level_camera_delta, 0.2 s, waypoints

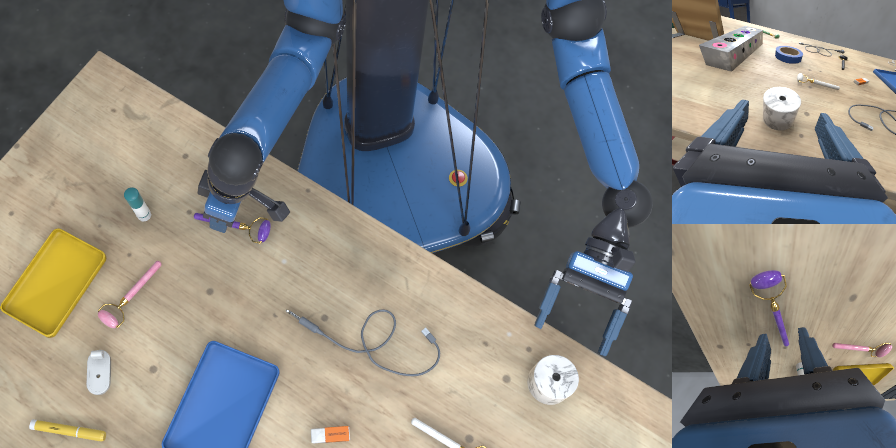R -214 1295 528, -22 98 3, -29 -4 -96, 40. L 348 1286 313, -39 33 -86, -91 1 42, 94. Base. Camera 2213, -2 93 36, 100 2 0

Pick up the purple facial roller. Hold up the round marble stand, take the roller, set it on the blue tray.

R505502502504495500500 L501503499499498501500
